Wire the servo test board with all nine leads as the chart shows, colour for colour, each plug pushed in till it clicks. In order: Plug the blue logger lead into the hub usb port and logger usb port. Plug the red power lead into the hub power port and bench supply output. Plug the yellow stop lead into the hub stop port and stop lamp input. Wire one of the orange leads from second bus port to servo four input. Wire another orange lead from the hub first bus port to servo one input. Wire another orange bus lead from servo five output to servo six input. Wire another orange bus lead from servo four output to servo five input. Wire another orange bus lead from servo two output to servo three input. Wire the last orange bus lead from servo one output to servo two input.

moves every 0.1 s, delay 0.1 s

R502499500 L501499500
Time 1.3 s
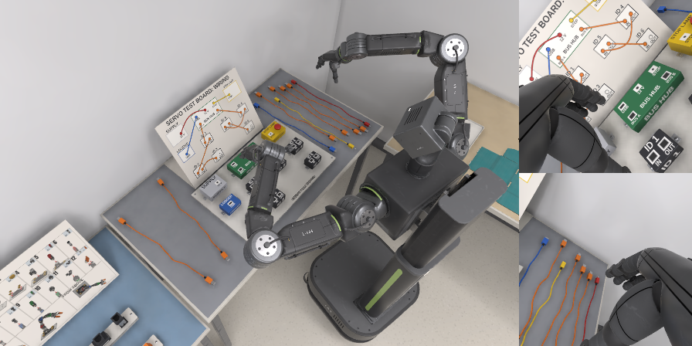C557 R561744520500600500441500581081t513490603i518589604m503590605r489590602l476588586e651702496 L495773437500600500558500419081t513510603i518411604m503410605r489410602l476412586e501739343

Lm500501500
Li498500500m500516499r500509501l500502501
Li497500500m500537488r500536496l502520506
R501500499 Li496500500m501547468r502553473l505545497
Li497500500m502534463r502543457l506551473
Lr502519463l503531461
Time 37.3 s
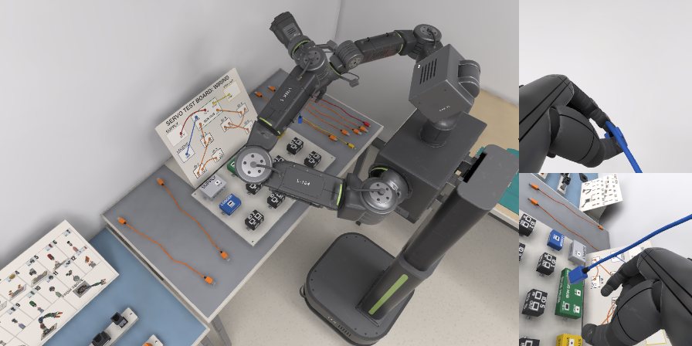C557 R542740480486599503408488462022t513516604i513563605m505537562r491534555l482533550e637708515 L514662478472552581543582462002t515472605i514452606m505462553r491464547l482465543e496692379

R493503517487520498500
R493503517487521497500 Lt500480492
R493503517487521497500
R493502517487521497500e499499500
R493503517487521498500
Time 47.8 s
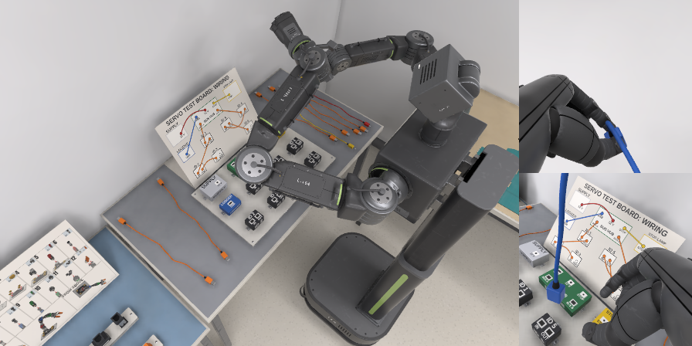C557 R533746485486591461406501535019t513517604i513561606m506537562r492534555l482533550e634713515 L514662478472552581543582462002t515472605i514452606m505462553r491464547l482465543e496692379

hold
hold
hold
hold
hold
R498501495501500499500 Lt500481493
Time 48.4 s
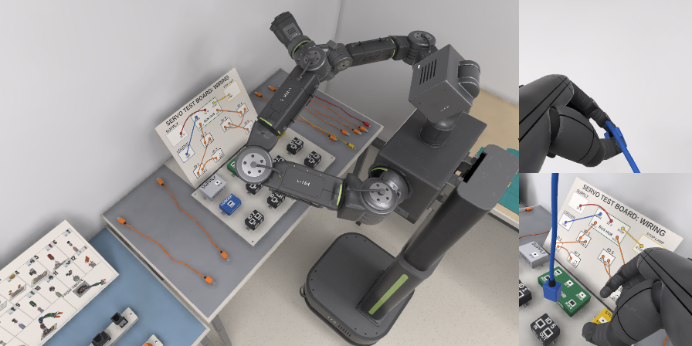C557 R534746486486591460406500535019t513517604i513561606m506537562r492534555l482533550e635713515 L514662478472552581543582462002t515472605i514452606m505462553r491464547l482465543e496692379

R495503491502499498500
R491506485503497496500
R488508480503497495500e474497497
R487507477503497496500
R489505476502498497500
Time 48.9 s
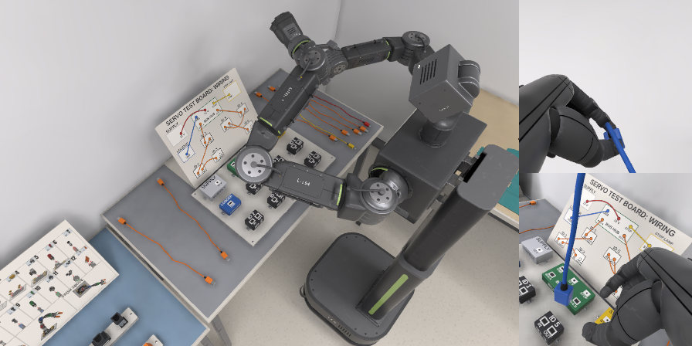C557 R531748481491592462405504532019t513517604i513561606m506537562r492534555l482533550e630713514 L514662478472552581543582462002t512472604i514452606m505462553r491464547l482465543e496692379

R492502478
R494500480
R496499484 Lt504481493
R498499488
R499499493
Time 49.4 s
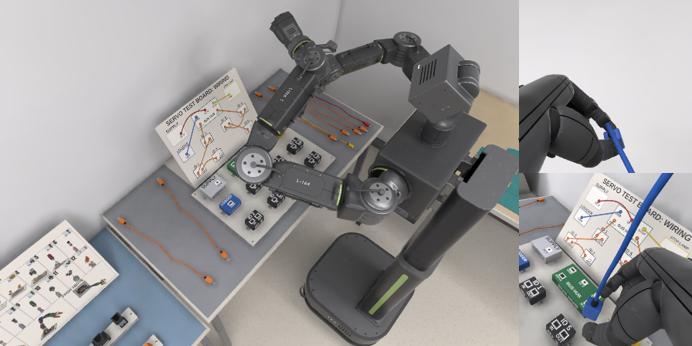C557 R528749473493593463405505531019t513517604i513561606m506537562r492534555l482533550e623713513 L514662478472552581543582462002t512472604i514452606m505462553r491464547l482465543e496692379

hold
hold
hold
Rt500503500i500496500
Rt500505500i500494500
Ri500493500
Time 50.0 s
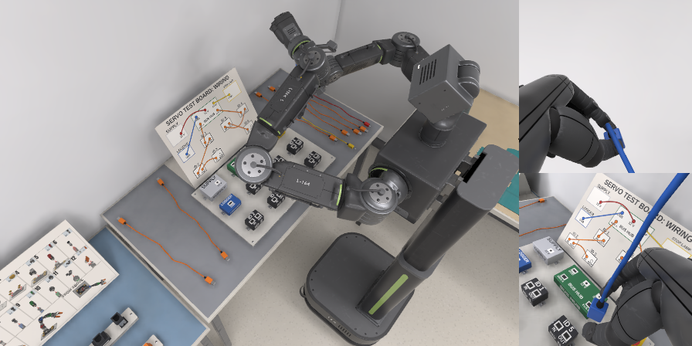C557 R527749472493593463405505531018t513518604i513560606m506537562r492534555l482533550e622713513 L514662478472552581543582462002t512472604i514452606m505462553r491464547l482465543e496692379

Rt500504500i500493500
Rt500504500i501493500
Rt500504500i501493500
Rt500504500i501493500
Rt500504500i501493499
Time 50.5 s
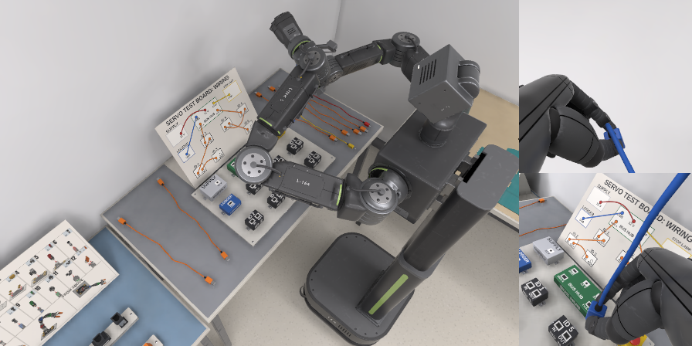C557 R527749472493593463405505531006t513524604i514550606m506537562r492534555l482533550e622713513 L514662478472552581543582462002t512472604i514452606m505462553r491464547l482465543e496692379

Rt500503499 Lt505481493
Rt501511496i502488495m500500499r500500499l500500499
Rt502519493i503483492m500500497r500500497l501500498
Rt502521493i503481491
Rt502520493m500500497l501500498
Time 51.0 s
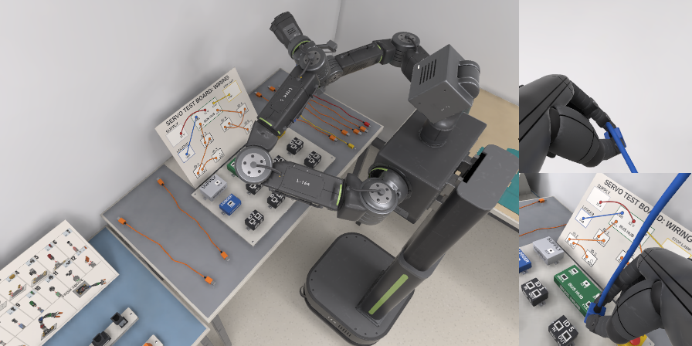C557 R527749472493593463405505531003t513526604i513546606m506537561r492534554l482533549e622713513 L514662478472552581543582462002t514472605i514452606m505462553r491464547l482465543e496692379

Rm500500497r500500498l500500498
Rr500500498l500500498
Rm500500497r500500498l500500498
hold
Rm500500498r500500498l500500498
Rm500500498
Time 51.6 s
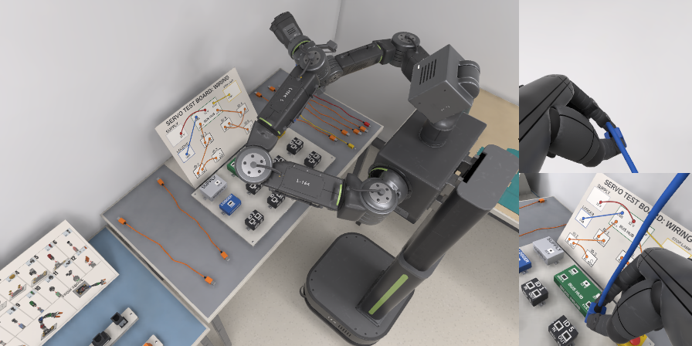C557 R527749472493593463405505531003t513526604i514546606m506537555r492534550l482533545e622713513 L514662478472552581543582462003t514472605i514452606m505462553r491464547l482465543e496692379

B500503500
Rm500501498r499501499l500501499 Lt502481493i503520491 B500512500
B500526500
B500539500
B500549501
Rr500501499l500501499 B500556501
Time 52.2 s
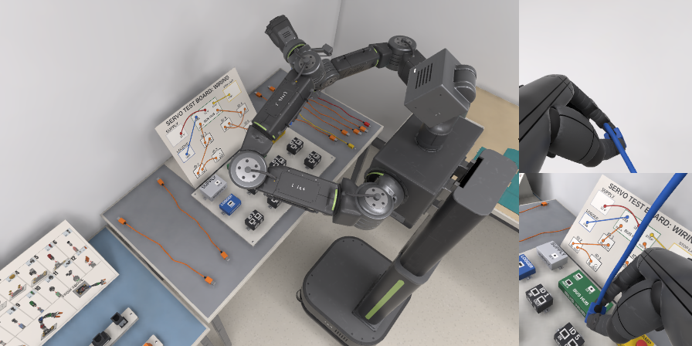C557 R522749466492593463405505531003t513526604i514546606m506538553r491535548l482534543e615713506 L509662472472552580543582462003t514472605i513452606m505462553r491464547l482465543e489692371

B500560501
B500559500
Lt501480492 B500555500
B500547501
B501537501
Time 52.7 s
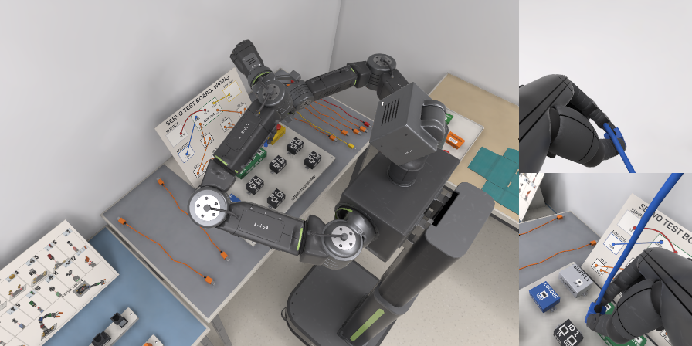C557 R500749442493593463405505531003t513526604i514546606m506538553r491535547l482535543e595713483 L487662448472552581543582462002t514472605i513452606m505462553r491464547l482465543e469692349

B501525501
B500512500
hold
hold
hold
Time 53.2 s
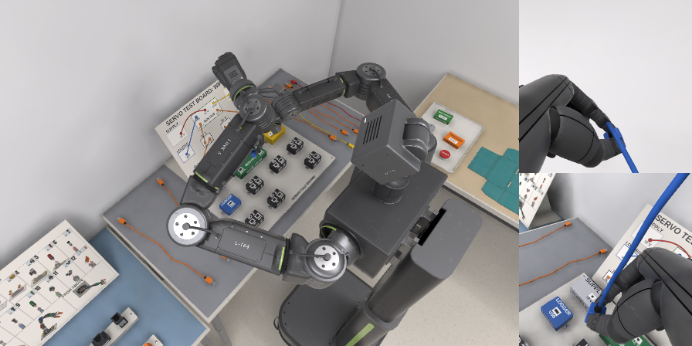C557 R492749433493593463405505531003t513526604i514546606m506538553r491535547l482535543e587713475 L479662439472552581543582462002t513472605i513452606m505462553r491464547l482465543e462692340

hold
hold
hold
hold
hold
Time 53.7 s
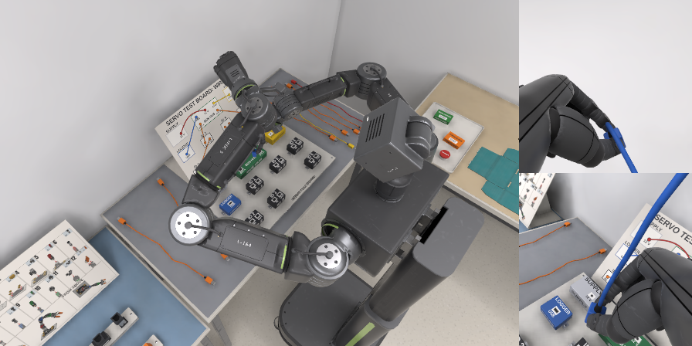C557 R492749434493593463405505531003t513526604i514546606m506538553r491535547l482535543e587713475 L479662439472552581543582462002t513472605i513452606m505462553r491464547l482465543e462692340

hold
Lt501481493
hold
hold
hold
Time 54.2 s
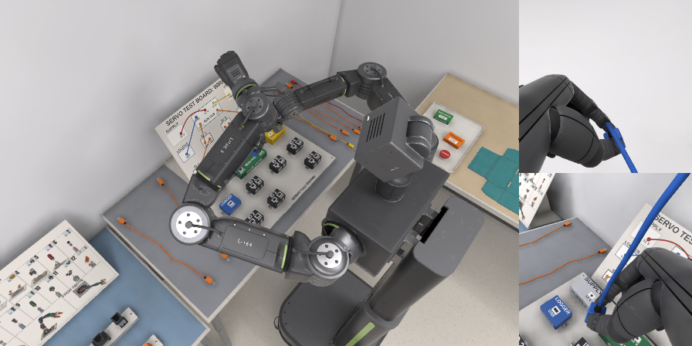C557 R493749434493593463405505531003t513526604i514546606m506538553r491535547l482535543e587713475 L479662440472552581543582462002t513472605i513452606m505462553r491464547l482465543e462692340

hold
hold
R499501501500501500500 L499506496499500499500
R498504504500502501500 L495514491498500498500
R495509509500503501500 L490527484496499495500
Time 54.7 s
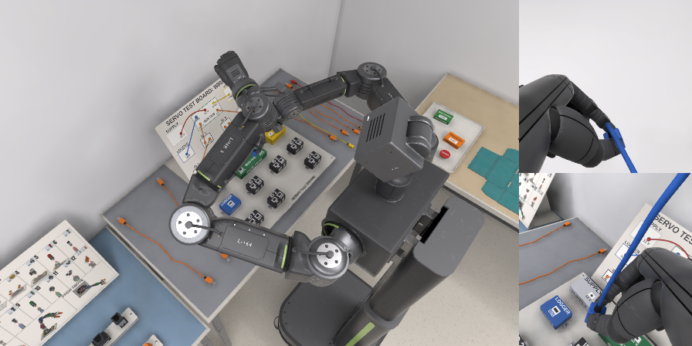C557 R493749434493593463405505531003t513526604i514546606m506538553r491535547l482535543e587713475 L479663440472552580543582462002t513472605i513452606m505462553r491464547l482465543e462692340

R492513513500505501500 L485538478494499493500
R490516516500506501500 L481547473493499491500e493522465
R489518518500507502500 L479552471492499490500
R488518519501507502500 L478555470492499490500
R488519519501507502500 L479556470491499490500
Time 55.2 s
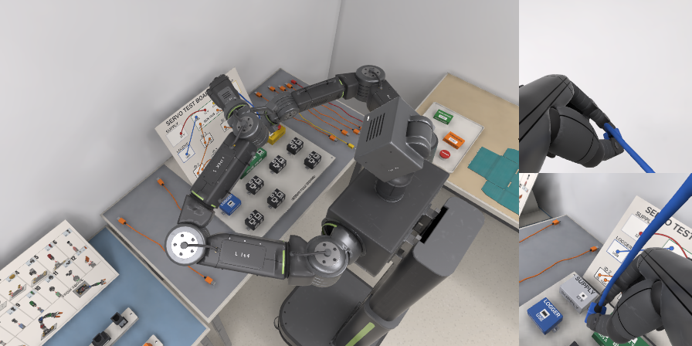C557 R489754440489592463407504537003t513526604i514546606m506538553r491535547l482535543e587716474 L473678431476561576551574457002t513472605i513452606m505462553r491464547l482465543e459700329

R488519520501507502500 L479556470491499490500
R489519520500507502500 L479556469491499490500e504519454
R489519520500508502500 L478556469491499490500e507515455
R489518520500508502500 L478556469491499489500e509512456
R488518519500508502500t504520493r500501500 L479557470491499489500
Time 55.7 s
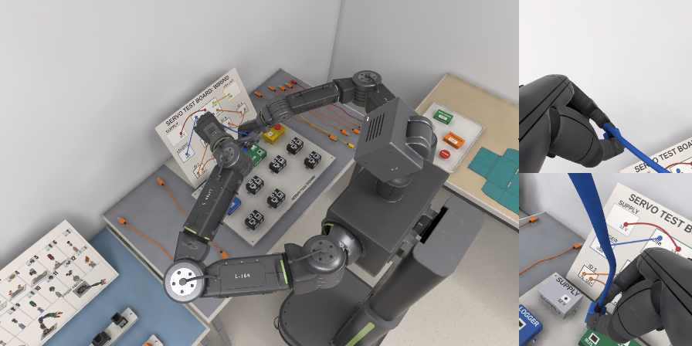C557 R484762448484592465411502546003t512526604i514546606m506538553r491535547l482535543e585720473 L464701419485572568561561450002t513472605i513452606m505462553r491464547l482465543e459709310

R488518519501507502500 L480558472491499490500
R488518520501507502500 L485558478492499490500
R489519520501507502500 L490560485492499490500
R489519520500507503500 L498562494491499490500
R489519520500508503500 L505564501491499490500
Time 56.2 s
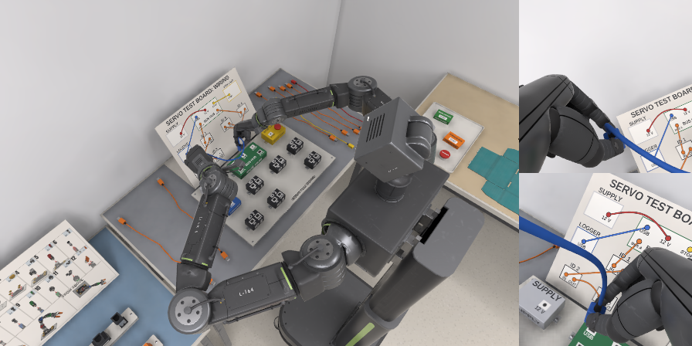C557 R478770456478592467416500555003t513526604i514546606m506538553r492536547l482535543e582724471 L457725409495581559570545444002t513472605i513452606m505462553r491464547l482465543e463715296

R489519520500508502500 L509566506491499490500e499519512
R489518519500507502500 L511566508492499490500
R490520517501507502500 L511566508492499490500
R491521513501506502500e489509493 L512566508491499490500
R494524507 L512567508491499490500
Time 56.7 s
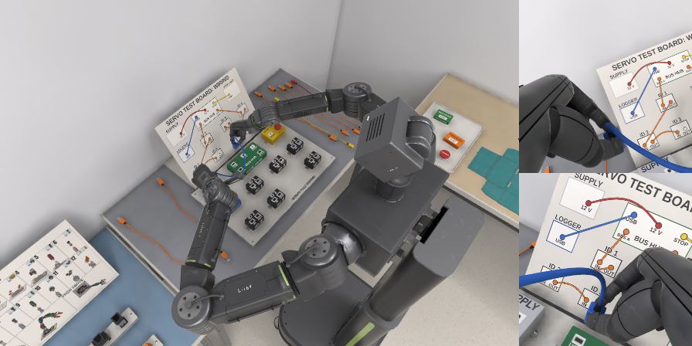C557 R473778464472591469422498563003t514526604i514546606m506538553r492536547l482535543e579729469 L459752411506587549575528441002t513472605i513452606m505462553r491464547l482465543e464723300

R496527502500503501500 L512566509492499490500
R497529498500503501500 L512566511493499491500e504526523
R498529497 L513565512494499493500e505526525
R498529496500503501500 L513563513495499495500
R498527496t502520493 L513559513496499496500
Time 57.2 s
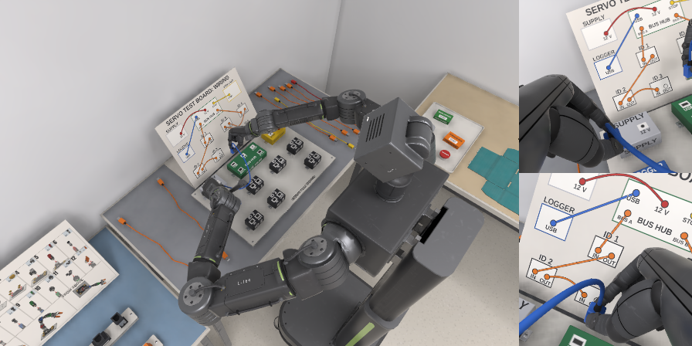C557 R471789466470591471425496566003t514526604i514546606m506538553r492536547l482535543e576734466 L464779414518590540579511439002t513472605i513452606m505462553r491464547l482465543e465733308

R499522496 L511547512
R499515497 L509535509
R501509498 L506520505499500500500
hold
hold
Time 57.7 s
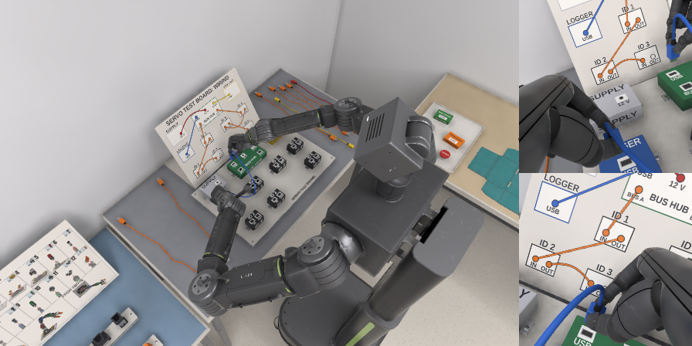C557 R470797465469591471427496568003t514526604i514546606m506538553r492536547l482535543e574739463 L468798419521591536580506440002t512472605i513452606m505462553r491464547l482465543e468743315

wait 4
L501499500
hold
hold
R501491499 L501494500
R501481499 L501489500
R501465499t501520493 L501480500
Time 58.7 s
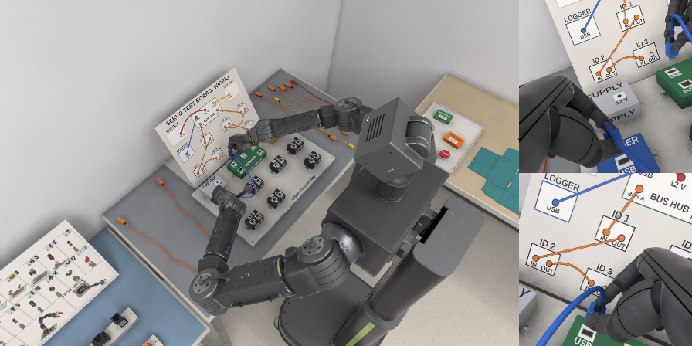C557 R470797464469591471427496568003t514526604i514546606m506538553r492536547l482535543e574739462 L468798419521591536580505440002t512472605i513452606m505462553r491464547l482465543e469743315

R503451500501501501500e506478513 L502472500500501500500
R510442499502501502500e514474517 L501466500500502500500
R519438497503500503500e521475519 L501462499
R530440495505499505500e534479520 L500461499500502499500
R539442494506499507500e542480520 L500460498500503499500
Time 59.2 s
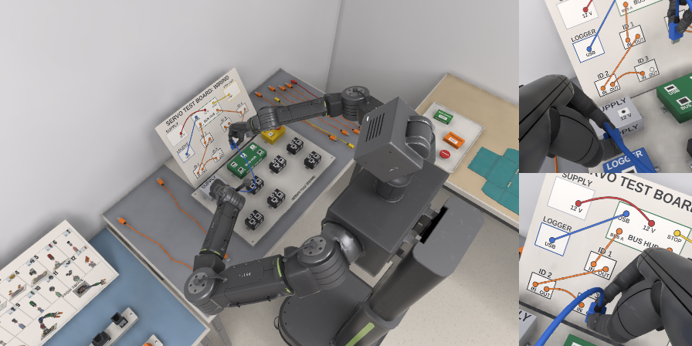C557 R473777464466591474427492568003t512526604i514546606m506538553r492536547l482535543e579731468 L468787419521591535579505438002t512472605i513452606m505462553r491464547l482465543e466738314

R545444493507499509500 L499460496500504499500
R548446492508499510500 L497461494499504500500e491475494
R549446492508499510500 L495461492499505499500
R549446492508499510500 L494462491499505499500
R546446491508499509500 L494462490500505499500
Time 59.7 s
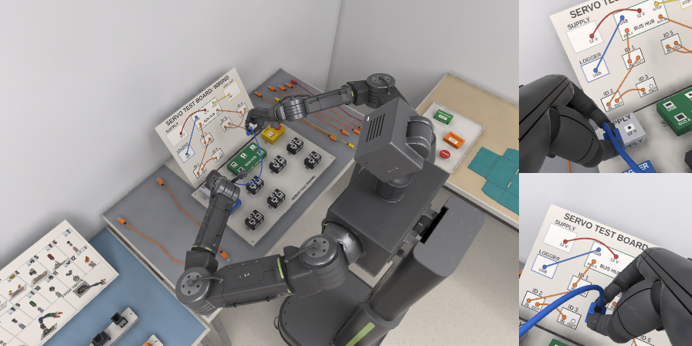C557 R490754462455588484429476566003t512526604i514546606m506538553r492536547l482535543e598724475 L467771417524591534575504434002t512472605i513452606m505462553r491464547l482465543e463729312

R541446490509499509500 L494462490500505499500
R528444488509499510500e525480502 L494462490500505499500
R514441486509499510500 L494461491499505499500
R499438484509499510500 L494462491499505499500
R488437482509500510500 L495464492499506499500
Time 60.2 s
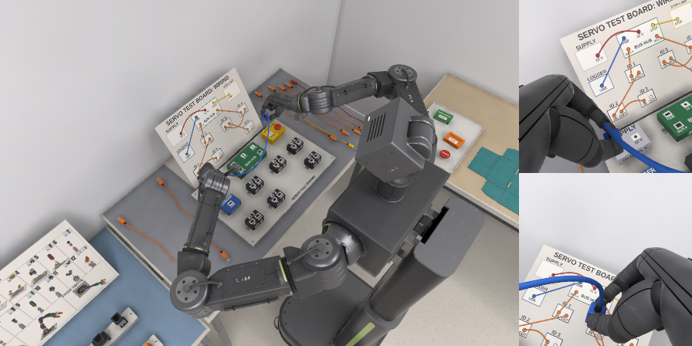C557 R502731458443582494433458561003t512526604i514546606m506538553r492536547l482535543e612717476 L464756413527591531571503429002t512472605i513452606m505462553r491464547l482465543e461721308

R482436480509500511500 L500468496500506499500
R480435480510500511500e464479501 L506474501500505499500
R480435480510499511500 L516483509500505500500
R481435480510499511500 L524490516500505500500
R481435480509499512500 L529495521499505499500e496500527
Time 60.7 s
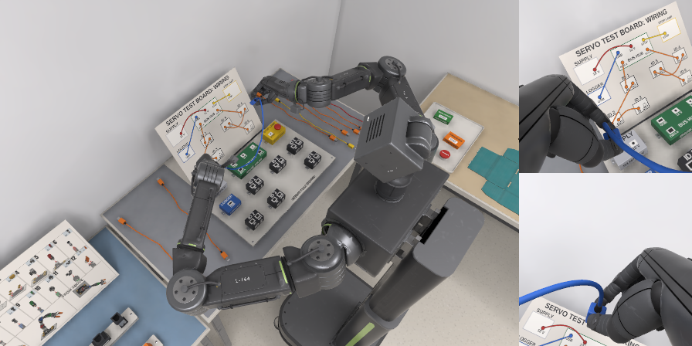C557 R494705451432574504440441554003t512526604i514546606m506538553r492536547l482535543e600709477 L466745414531591529565502424002t512472605i513452606m505462553r491464547l482465543e460716307

R480435481509500512500 L531497523500505499500e496498528
R480435481510500512500 L532498524500505499500e497499530
R480436480510500511500 L532499523500505499500
R481437480510499511500e469471488 L531498523500505500500
R482441482509499511500t503520492i503482492e472473487 L529499521500505500500
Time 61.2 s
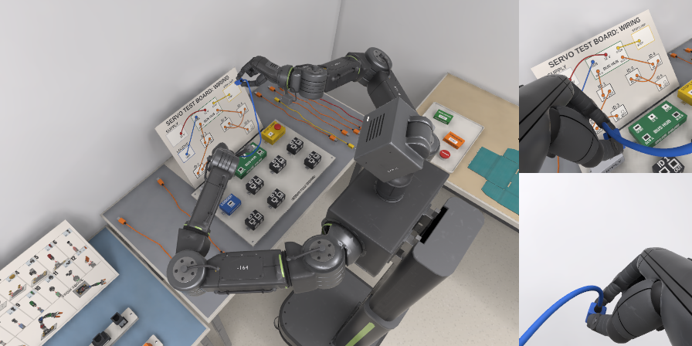C557 R485679444422561513449426545003t512526604i514546606m506538553r492536547l482535543e586699475 L478744423534591526560501420002t512472605i513452606m505462553r491464547l482465543e459716318

R486452485507499509500 L524499517500504500500t504480492
R490464489505500507500 L518499512500503499500
R495478493 L511499507
Rt505519493i502481491
L503499501t502481493
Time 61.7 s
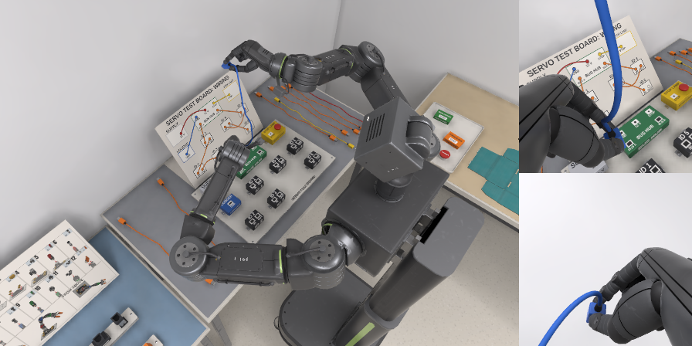C557 R479663439417552517457418538002t511528604i516547606m506538552r492536547l482535543e577690470 L486744429535590524556500417002t513472604i513452606m505462553r491464547l482465543e459717327

hold
hold
hold
hold
hold
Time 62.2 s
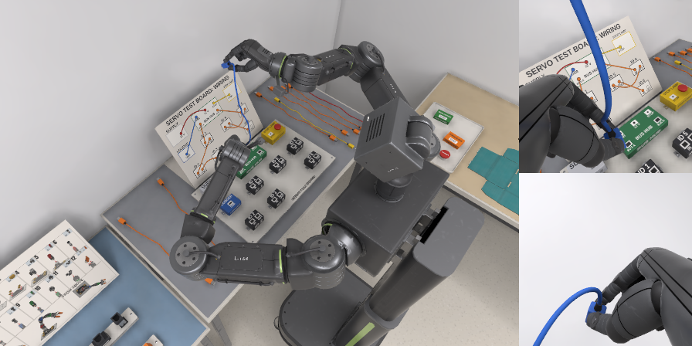C557 R479662439416552518457418538003t513527604i513547606m506538552r492536547l482535543e577690470 L486744429536590524556500417002t513472605i513452606m505462553r491464547l482465543e459717328

L501503499501500502500
L501506499501500503500
L501511499502500504500
L500514499502500504500
L500515499502500503500
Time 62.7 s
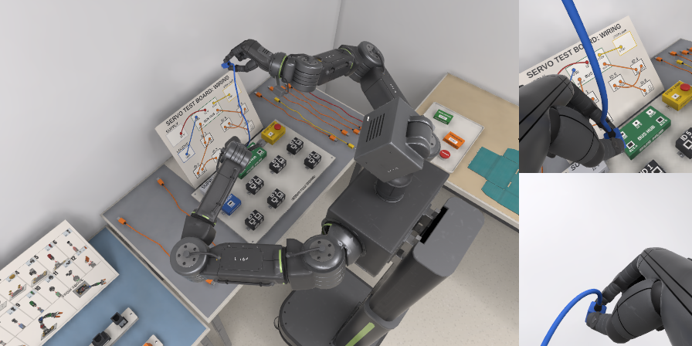C557 R479662439416552517457418538003t513527604i513547606m506538552r492536547l482535543e577690470 L486746429533591525556503417002t513472605i513452606m505462553r491464547l482465543e460718327

L501513499
L501510499
L501507499
hold
Lt501481492
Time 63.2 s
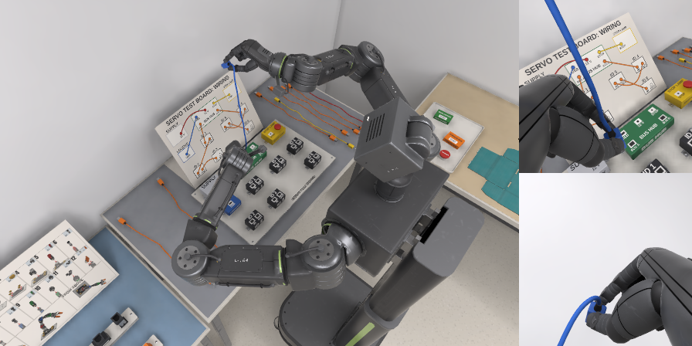C557 R479662439416552518457418538003t513527604i513546606m506538552r492536547l482535543e577690470 L486751429531591527556505417002t514472605i513452606m505462553r491464547l482465543e460721326

hold
hold
hold
hold
Lt500487496i502513495
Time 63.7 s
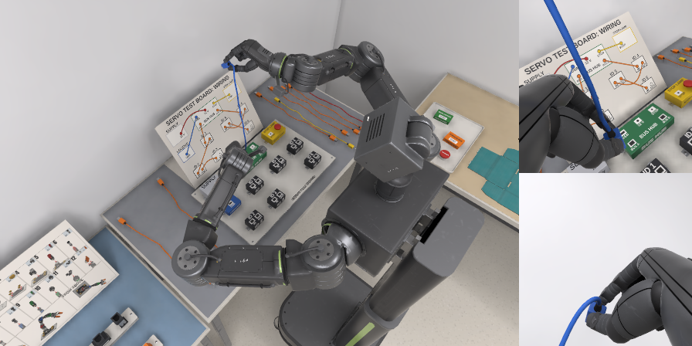C557 R479662439416552518457418538003t513527604i513546606m506538552r492536547l482535543e577690470 L486751429531591527556505417002t513472604i513452606m505462553r491464547l482465543e460721326

Lt500497499i500503499
Lt500501500i500499500
Lt500501500i500499500
Lt500502500i500499500
Lt500502500i500498500
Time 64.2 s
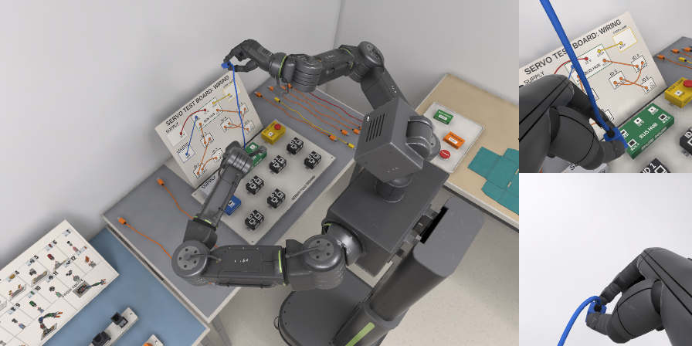C557 R479662439416552518457418538003t513527604i513546606m506538552r492536547l482535543e577690470 L486751429531591527556505417006t513474604i513450606m505462553r491464547l482465543e460721326

Lt500507500i499492499m500500502r500500501l500500501
Lt500513500i500485499m500501505r500501504l500500503
Lt500511500i500488499m500501504r500501503l500501502
Lt500505500i500494500m500502504r500501505l501502504
Lt500499500m500500505l500501503
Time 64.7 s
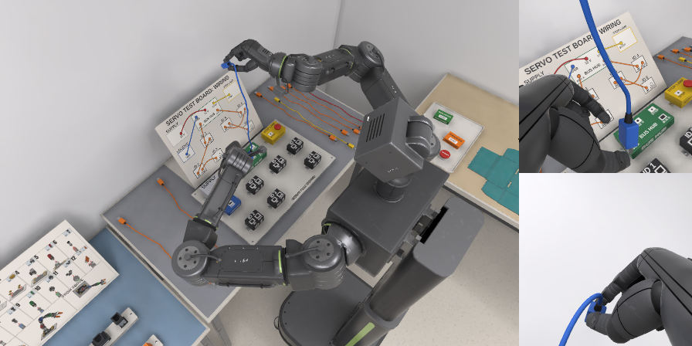C557 R479662439416552517457418538003t514527604i513546606m506538552r492536547l482535543e577690470 L486751429531591527556505417024t513486605i513436605m505463557r491465551l481466545e460721326

Li500501500r500501504
Ll500500501
Rt502519493 Lm500500501l501500501
L500499499
L496498496
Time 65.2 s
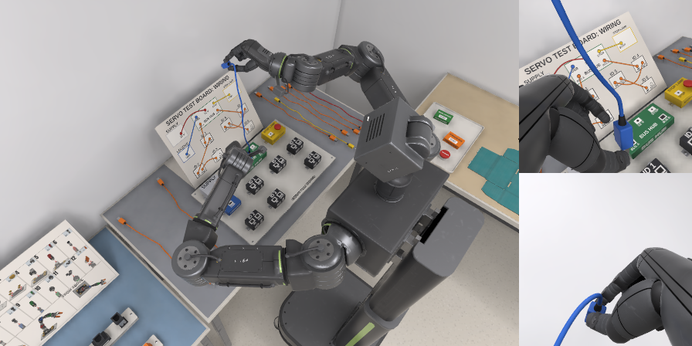C557 R479662439416552517457418538003t513527604i513546606m506538552r492536547l482535543e577690470 L486751429531591527556505417022t513484605i513437605m505463562r491466555l482467549e460721326

L490496492499500499500l500500501
L482494486
L476492482498500498500
L472491479498500497500
L473491479l501501500
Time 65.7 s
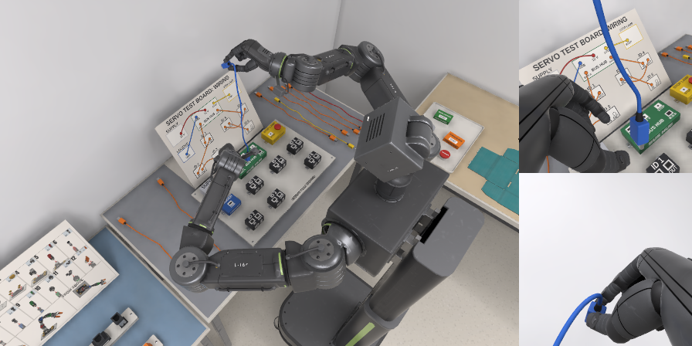C557 R479662439416552517457418538003t513527604i513546606m506538552r492536547l482535543e577690470 L480750425532591525556503417022t513484605i513437605m505463562r491466555l482467550e460719322

L478492483499500498500
L484494488499500499500
L491496493
hold
hold
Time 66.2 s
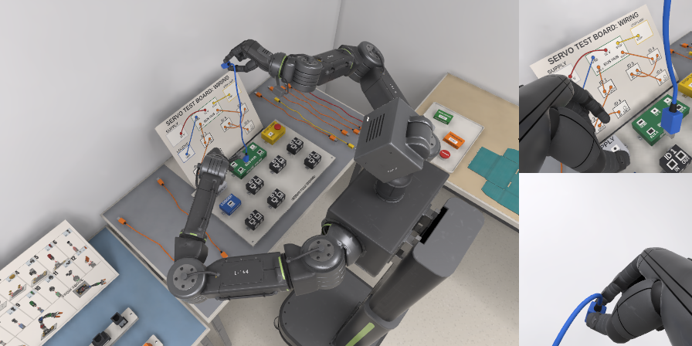C557 R479662439416552517457418538003t513527604i513546606m506538552r492536547l482535543e577690470 L472747419535591524556501417022t513484605i513437605m505463562r491466555l482468550e460717315

hold
hold
hold
hold
hold
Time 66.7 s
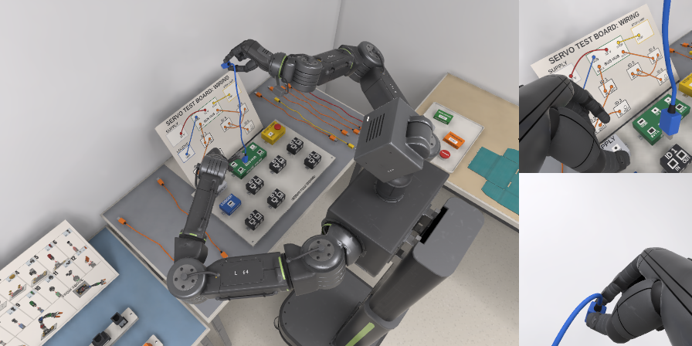C557 R479662439416552517457418538003t513527604i513546606m506538552r492536547l482535543e577690470 L471747419535591524556500417022t513484605i513437605m505463562r491466555l482468550e460717314

hold
Rt501519493
hold
hold
hold
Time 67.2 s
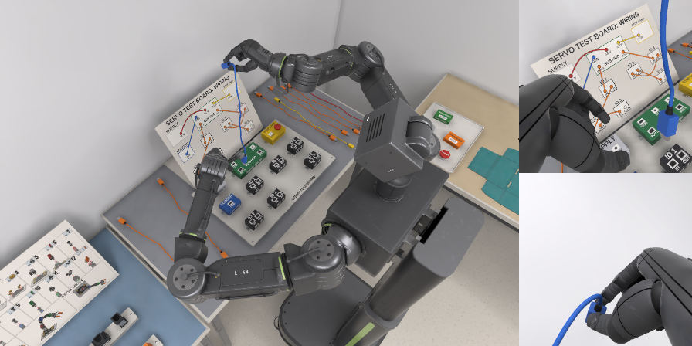C557 R479662439416552517457418538003t513527604i513546606m506538552r492536547l482535543e577690470 L471747419535591524556500417022t513484605i513437605m505463562r491466555l482468550e460717314

hold
hold
hold
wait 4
R501499499500497500500 L501499500500501500500
R500499498500494500500 L501499501500503500500
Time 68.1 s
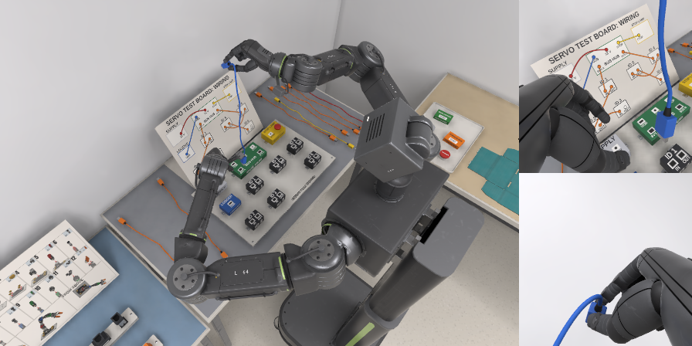C557 R479662439416552517457418538003t512527604i513546606m506538552r492536547l482535543e577690470 L471747419535591524556500417022t513484605i513437605m505463562r491466555l482468550e460717314

R499500497500488500500 L500499502500506500500
R498500496500484500500 L499498503500508500500e499497504
R497500495500480500500 L498498504500509500500
R496499493500478500500 L498498504500510500500
R496499492500476501500e512504505 L498498504500511500500
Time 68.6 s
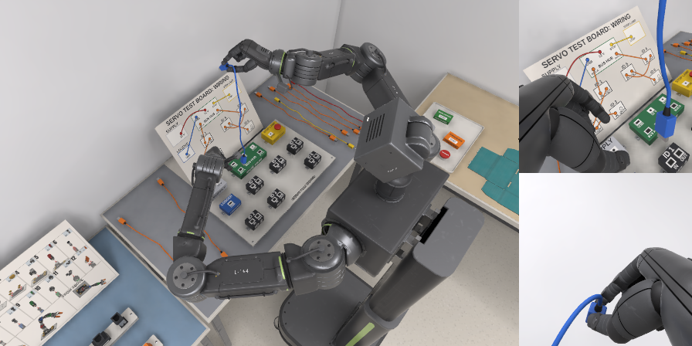C557 R478663437415552504451418531003t512527604i513546606m506538552r492536547l482535543e579693472 L471747420537591521549500413022t513484605i513437605m505463562r491466555l482468550e459716315

R496499492500476501500 L498498504500512500500
R496500492500476500500 L498498504500512500500
R496499493500476500500 L498498504500511500500
R495499493500475500500 L498498505500511500500
R495498493499476501500 L498498505500511500500
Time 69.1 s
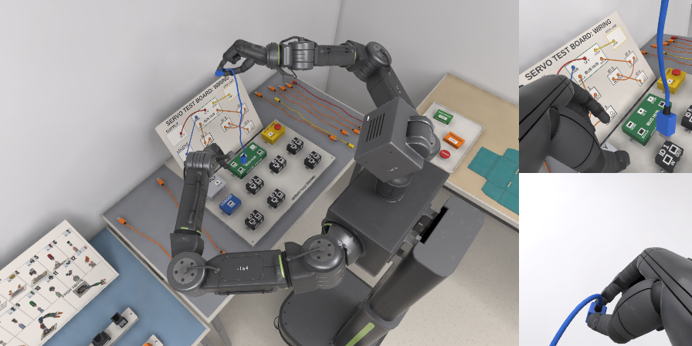C557 R476663433419553477443419513003t512527604i513546606m506538552r492536547l482535543e584692473 L470747421540591514535500406022t513484605i513437605m505463562r491466555l482468550e459716318

R494497494499477501500 L498499504500511500500
R494496495499478501500 L498499504500511500500
R494497493499477501500 L498498504501511500500
R494498491499476501500e458539489 L497498504500511500500
R495499491499476501500e457533485 L498498504500511500500
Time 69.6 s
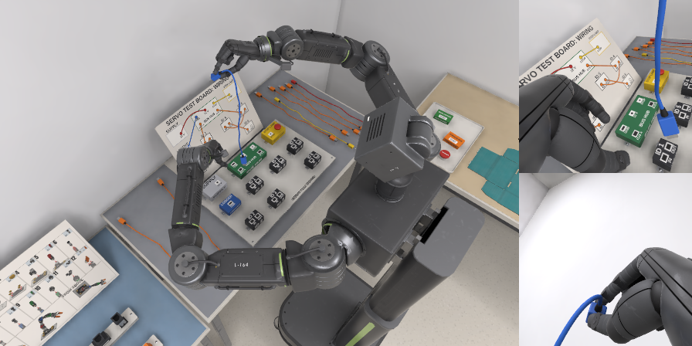C557 R473662430430553452442419494003t512527604i513546606m506538552r492536547l482535543e580693472 L469746423541591508520500402022t513484605i513437605m505463562r491466555l482468550e459717323

R495499492499477501500e462522483 L498498504500511500500
R497499493500481501500e469514484 L499498503501509500500
R499499494500486502500
R500500496500492501500 L501499501500503500500
Rt504519493
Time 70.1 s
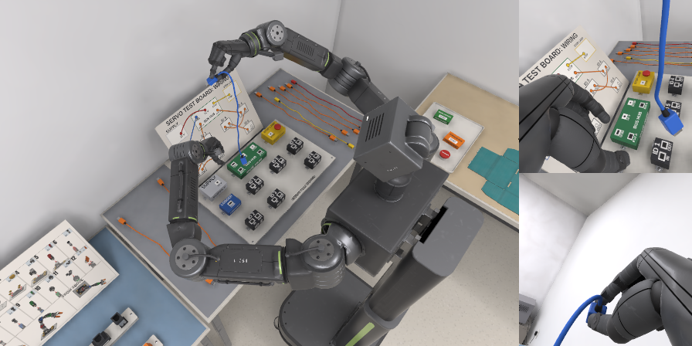C557 R471662427447552433446418479003t512527604i513546606m506538552r492536547l482535543e566702467 L467746425543590503506500400022t513484605i513437605m505463562r491466555l482468550e460718327

hold
R502499499
hold
hold
hold
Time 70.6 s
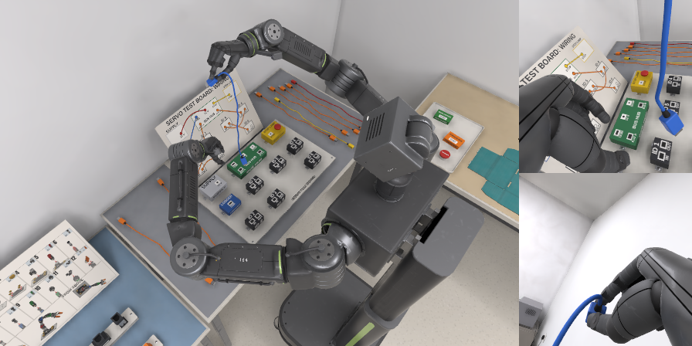C557 R471662426449552432448418477003t513527604i513546606m506538552r492536547l482535543e564702466 L467746425543590502505500400022t513484605i513437605m505463562r491466555l482468550e460718328

hold
hold
hold
L503500499498500499500t500498500i500501500
L504501499496499497500t500497500i500503500
L508503500491497494500t500491499i501509499m500500499r500500499l500499499
